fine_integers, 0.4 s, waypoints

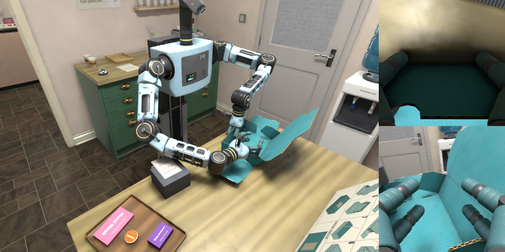R 508 -57 109, 14 99 -1, 99 -14 -10, 47, tips 18 -33 131, 19 30 131, -19 34 131, -19 -31 131. L 372 29 16, 2 0 -100, -13 99 0, 77, tips 19 47 131, 19 -47 131, -19 -46 131, -19 46 131. Base. Camera 812 -763 663, -58 60 -55, 72 70 -1
50831,-5653,10875,-13551,-10673,-12315,4679,1846,-3308,13109,1857,2991,13085,-1857,3393,13136,-1857,-3053,13095,37246,2928,1614,-2051,31150,36,7725,1851,4682,13144,1857,-4664,13062,-1857,-4578,13095,-1857,4644,13113,0,0,0

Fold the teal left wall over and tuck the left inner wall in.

46156,-6588,9688,-11429,-12450,-11268,4757,1847,-3147,13111,1857,3191,13082,-1857,3273,13130,-1857,-3173,13092,37439,2997,542,-2085,31347,-5,7689,1851,4666,13194,1857,-4679,13130,-1857,-5177,13185,-1857,4589,13117,-5,-13,-1
